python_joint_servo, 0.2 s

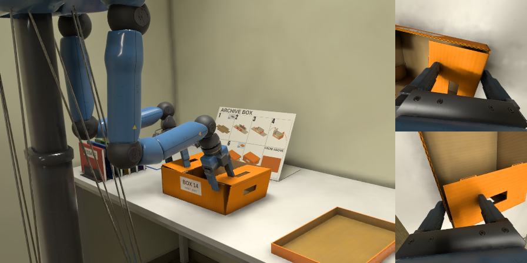R joints -10 -14 113 0 -79 91, 418 -156 115, 34 5 -94, 93 15 35, 75. L joints -8 -6 107 15 -95 19, 402 112 112, 4 -27 -96, -15 95 -28, 94. Torso joints 787. Base. Camera -442 -1287 617, 55 81 -22, 82 -57 -5
right.servo_j([-0.177, -0.247, 1.976, -0.007, -1.375, 1.587])
right.gripper.move(0.075)
left.servo_j([-0.137, -0.108, 1.859, 0.267, -1.665, 0.335])
left.gripper.move(0.094)
torso.move(0.787)
base.move(0.000, 0.000, 0.000)

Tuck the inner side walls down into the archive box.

right.servo_j([-0.172, -0.238, 1.957, -0.004, -1.386, 1.586])
right.gripper.move(0.074)
left.servo_j([-0.211, -0.083, 1.769, 0.139, -1.636, 0.384])
left.gripper.move(0.066)
